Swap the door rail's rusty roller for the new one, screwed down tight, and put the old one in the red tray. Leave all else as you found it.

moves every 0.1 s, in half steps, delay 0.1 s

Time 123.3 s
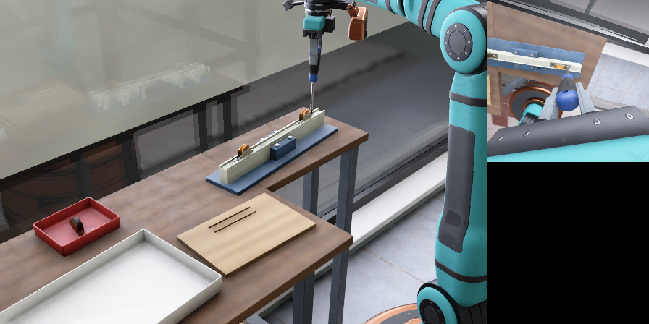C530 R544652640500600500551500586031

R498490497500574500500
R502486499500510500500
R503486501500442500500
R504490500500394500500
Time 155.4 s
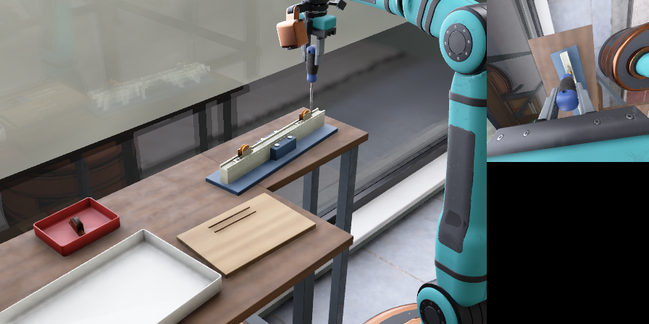C530 R543652639500600500571500430031

hold
hold
R500502500498548501500
R499502503498594501500
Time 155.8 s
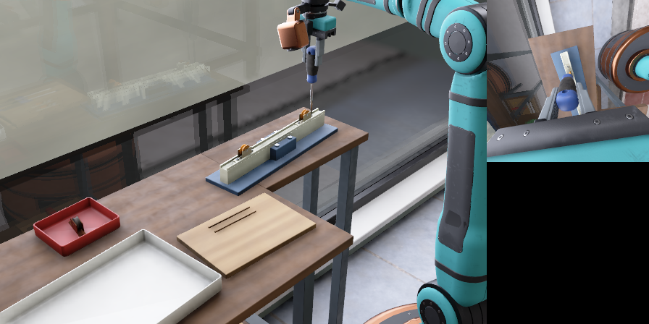C530 R543653639500600500569500427031

R499502503498630501500
R499504503500640500500
R499504503500642500500
R499504503500638500500
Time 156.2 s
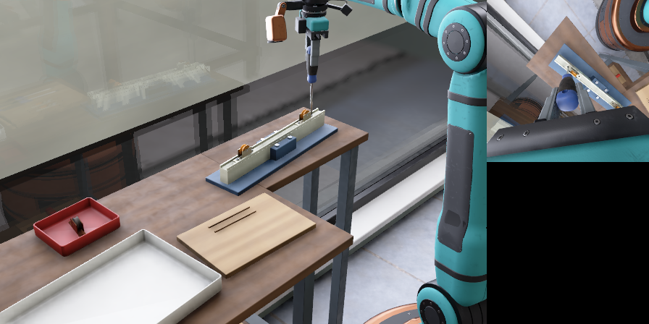C530 R542653640500600500500500400031

R501504502500624500500
R501502502501608502500
R503502501501592502500
R503502501501582502500
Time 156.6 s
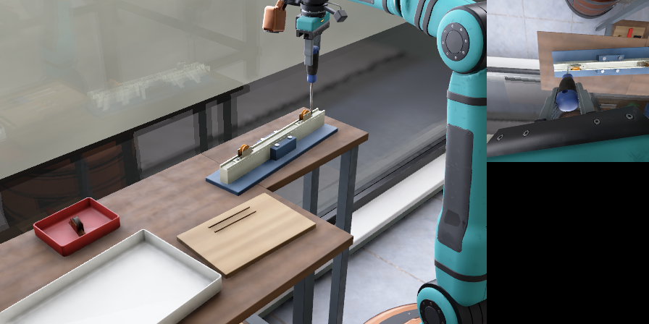C530 R543653641500600500439500421031

R503502501500576500500
R502502499500572500500
R502502499500572500500
R502502499501572502500
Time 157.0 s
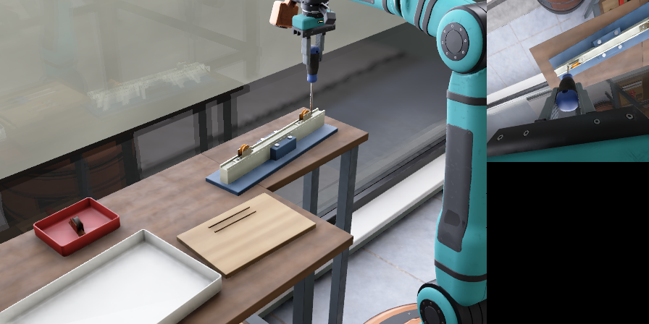C530 R543653641501600500412501453031

R502504499501574502500
R502502499501574502500
R502502499501574502500
R502502499501574502500
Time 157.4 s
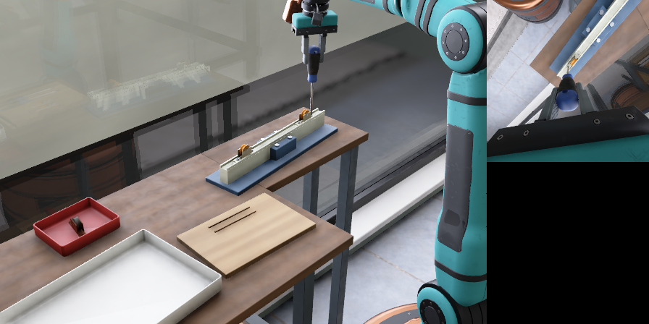C530 R543653641501600500400501491032

R502502499501564502500
R501496497500486500490
R499496498499466498490
R501496497499466498490
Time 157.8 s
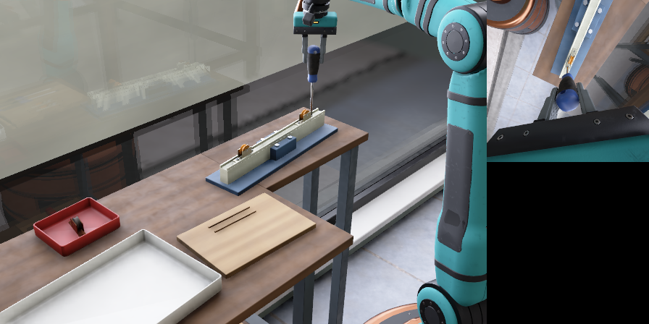C530 R543653642500600500400500497033

R501496497
hold
R501490497500500500500
R501474497
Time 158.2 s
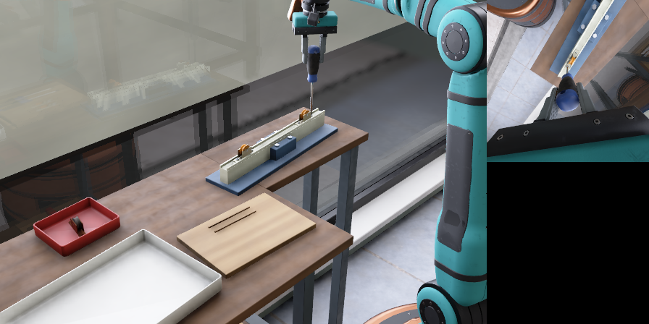C530 R543653642500600501400500494033

R499456484501502502500
R494442457506508501500
R488440420510512501500
R482450384513518499500
